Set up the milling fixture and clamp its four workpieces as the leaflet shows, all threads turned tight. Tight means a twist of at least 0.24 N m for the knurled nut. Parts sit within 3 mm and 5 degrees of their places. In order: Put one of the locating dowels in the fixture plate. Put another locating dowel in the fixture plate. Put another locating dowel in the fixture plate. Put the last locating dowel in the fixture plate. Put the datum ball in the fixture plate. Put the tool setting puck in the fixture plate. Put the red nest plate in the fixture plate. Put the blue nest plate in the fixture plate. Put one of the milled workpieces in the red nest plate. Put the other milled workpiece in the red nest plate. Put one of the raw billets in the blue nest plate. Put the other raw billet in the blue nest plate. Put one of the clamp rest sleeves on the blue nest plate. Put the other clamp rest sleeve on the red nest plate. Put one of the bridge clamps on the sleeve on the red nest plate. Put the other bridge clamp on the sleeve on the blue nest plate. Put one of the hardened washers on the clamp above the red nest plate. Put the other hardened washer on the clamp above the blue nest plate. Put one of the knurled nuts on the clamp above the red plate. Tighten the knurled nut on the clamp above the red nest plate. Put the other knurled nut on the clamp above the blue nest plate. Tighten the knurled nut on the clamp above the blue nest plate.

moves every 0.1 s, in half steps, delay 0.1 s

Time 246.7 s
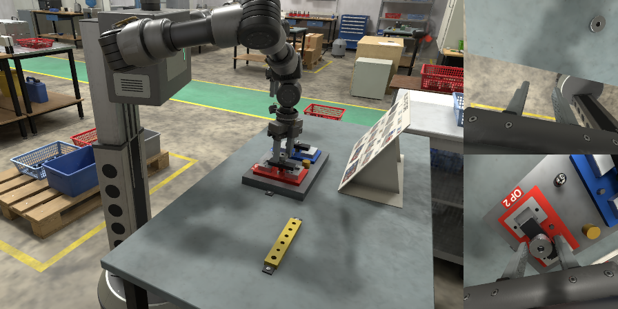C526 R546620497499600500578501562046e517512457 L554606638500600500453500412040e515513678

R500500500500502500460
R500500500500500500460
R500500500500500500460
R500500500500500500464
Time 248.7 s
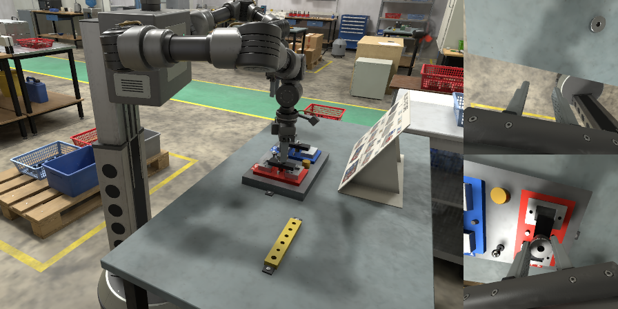C526 R546620497500600500474500403035e517526449 L554606637500600500453500412040e515513678

R498500502500618500500e502500506
R498500502500620500500e500496500
R498500502500620500500
R498500502500618500500e500494502
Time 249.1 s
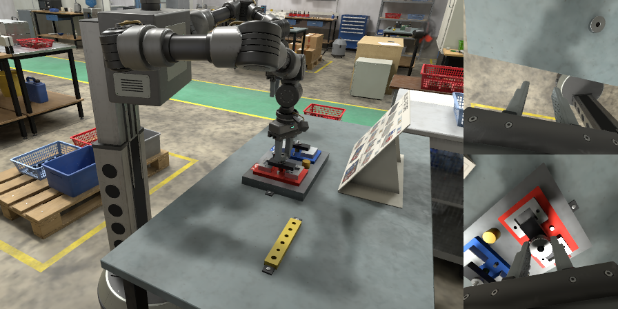C526 R546620497500600500412500453035e517526450 L554607637500600500453500412040e515514678

R498500502500620500500
R500500504500620500500e502502504 L498500502
R500500504500620500500e500498498
R500500504500618500500
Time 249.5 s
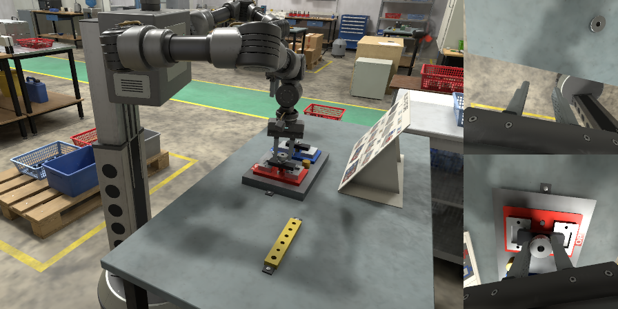C526 R546620497500600499406500534035e517526450 L554606638500600500453500412040e515513678

R500500504500618500500e500496500
R500500504500618498500
R500500504500620498500e500508498 L500500500
R500500504500620498500
